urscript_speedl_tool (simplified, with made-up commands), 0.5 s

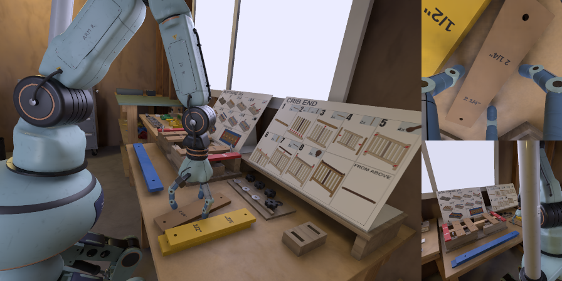R -22 339 483, 0 100 0, -64 0 77, 91, tips 0 -54 147, 47 27 147, -46 27 147. Base. Camera 340, 2 28 96, 100 -8 0

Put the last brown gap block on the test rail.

speedl(in_tool([0.000, -0.001, 0.009, 0.00, 0.00, 0.00]), a=5)
rq_move(132)
set_thumb([0.000, 0.026, 0.000])
set_index([-0.020, -0.012, 0.000])
set_middle([0.021, -0.012, 0.000])
set_base([0.000, 0.000, 0.000])
